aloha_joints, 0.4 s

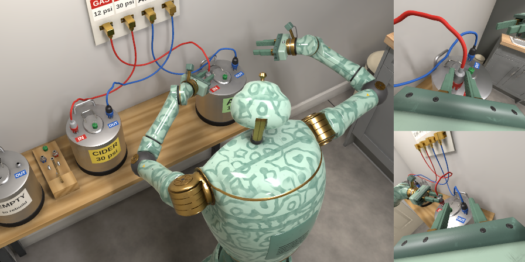R joints 37 84 -16 110 -65 39 -48, 559 -336 350, 70 65 -30, 68 -73 -2, 44. L joints 68 10 -55 89 -135 47 -18, 601 -133 259, 41 -86 -30, -90 -43 -2, 24. Torso joints 236. Base. Camera -499 566 1591, 52 -31 -79, -50 -86 1
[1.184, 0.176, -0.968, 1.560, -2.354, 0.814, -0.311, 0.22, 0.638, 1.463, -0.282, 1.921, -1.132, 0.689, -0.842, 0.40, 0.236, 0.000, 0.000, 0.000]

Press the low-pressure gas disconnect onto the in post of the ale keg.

[1.189, 0.171, -0.995, 1.527, -2.352, 0.841, -0.319, 0.00, 0.654, 1.450, -0.290, 1.913, -1.151, 0.704, -0.837, 0.40, 0.234, 0.000, 0.000, 0.000]
